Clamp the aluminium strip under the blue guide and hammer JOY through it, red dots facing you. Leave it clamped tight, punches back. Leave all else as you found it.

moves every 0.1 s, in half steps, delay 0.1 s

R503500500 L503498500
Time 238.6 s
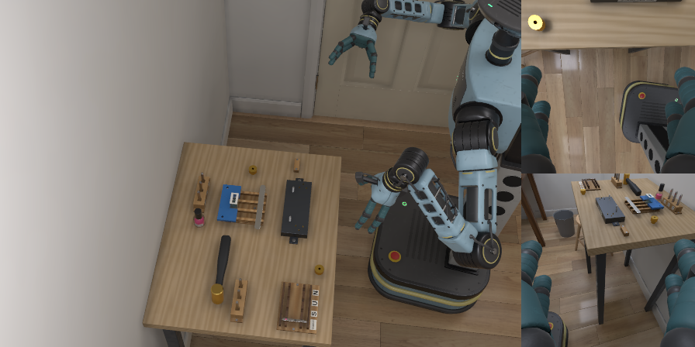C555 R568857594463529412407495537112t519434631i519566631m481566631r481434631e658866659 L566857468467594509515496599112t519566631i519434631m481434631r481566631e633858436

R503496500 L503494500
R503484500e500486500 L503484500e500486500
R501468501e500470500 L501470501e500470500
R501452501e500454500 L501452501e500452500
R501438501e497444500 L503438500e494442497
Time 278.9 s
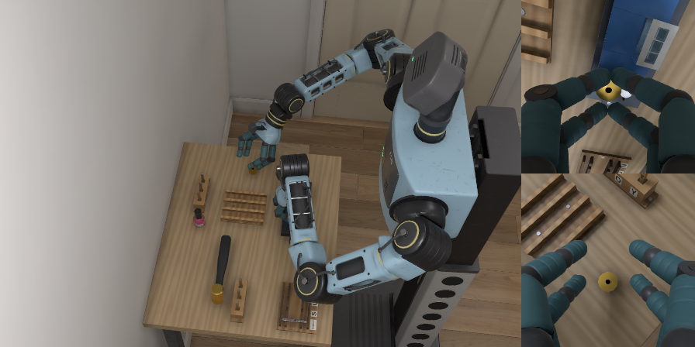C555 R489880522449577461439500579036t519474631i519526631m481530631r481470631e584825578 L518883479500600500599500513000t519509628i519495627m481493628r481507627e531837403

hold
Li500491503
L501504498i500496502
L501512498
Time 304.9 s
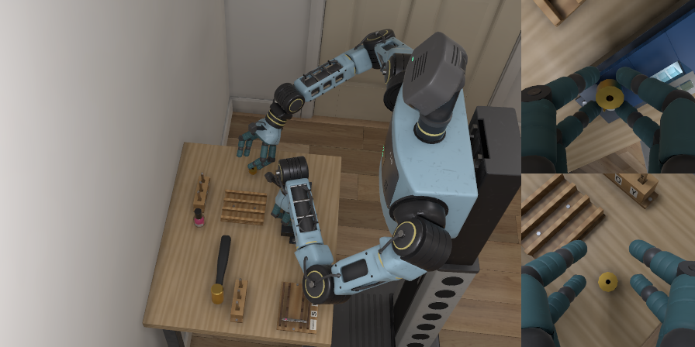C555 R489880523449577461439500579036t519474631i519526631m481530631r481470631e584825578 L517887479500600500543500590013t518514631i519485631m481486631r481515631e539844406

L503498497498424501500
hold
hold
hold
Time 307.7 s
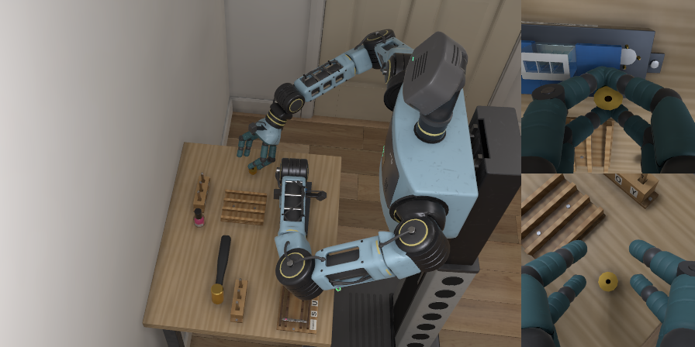C555 R489880522449577461439500579036t519474631i519526631m481530631r481470631e584825578 L518887479500600500471500404000t519501628i519495631m481498628r481506632e519822402

L499498498499646498500
L499498498500646500500
L499498498500646500500
L499498498500648500500i500539468m500529477
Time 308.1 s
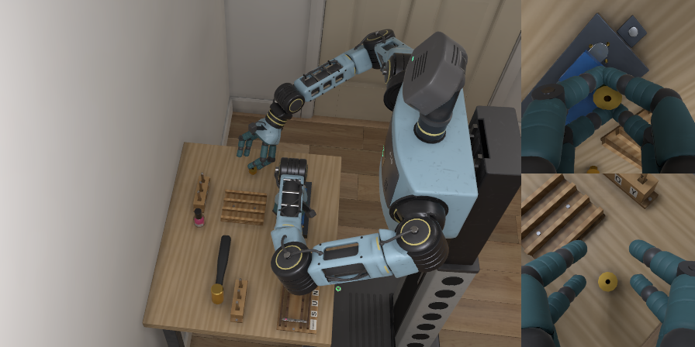C555 R489880522449577461439500579036t519474631i519526631m481530631r481470631e584825578 L518887479501600500410500457000t519501627i519493632m481500627r481507632e516817403

L499498498500648500500e486464510
L499498498500646500500r500461468
L501498498500646500500
L501498498500646500500
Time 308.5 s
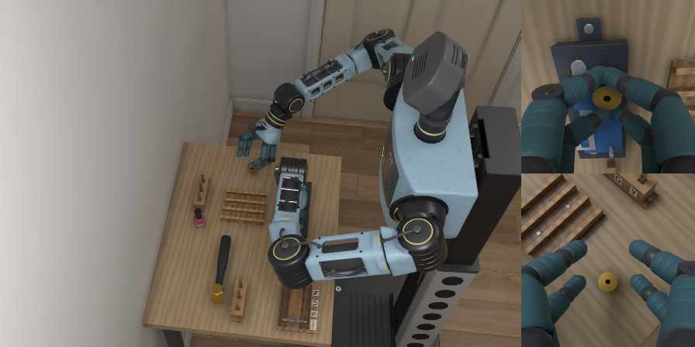C555 R489880523449577461439500579036t519474631i519526631m481530631r481470631e584825578 L518887479500600499412501547000t519501627i519493632m481500627r481507632e514812405

L499498496502646499500
L499498498502640499500
L499498496502600499500
L499498498501556502500
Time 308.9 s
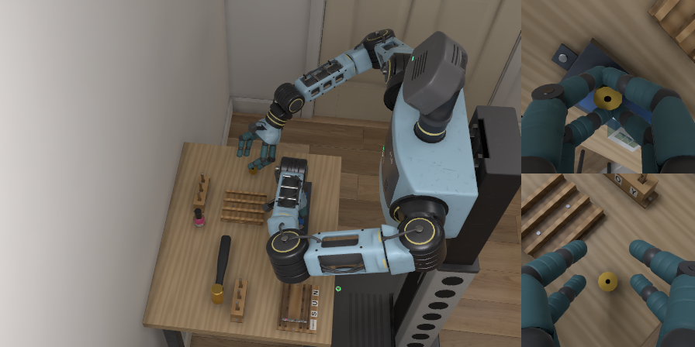C555 R489880523449577461439500579036t519474631i519526631m481530631r481470631e584825578 L518888479500600499460501592000t519501627i519493632m481500627r481507632e513808406

hold
hold
L499498496500500500500
hold
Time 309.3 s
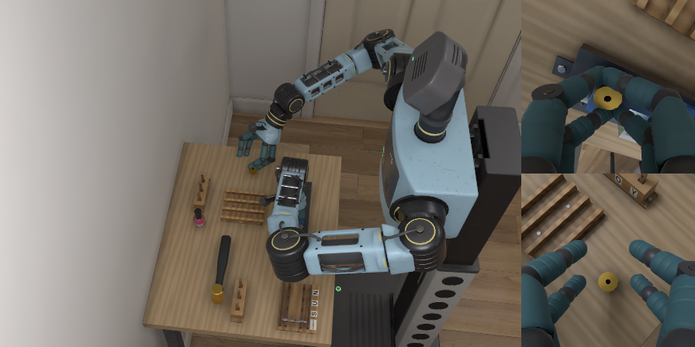C555 R489880523449577461439500579036t519474631i519526631m481530631r481470631e584825578 L518888479500600499469500595000t519501627i519493632m481500627r481507632e513808406

Lt499483489i500536472m500526480r500464472
Lt499495497i500521486m500512493r500479486
Lt499508502i500501496m500493501r500499496
Lt500513504i500493499m500486504r500506499
Lt500511503r500506499
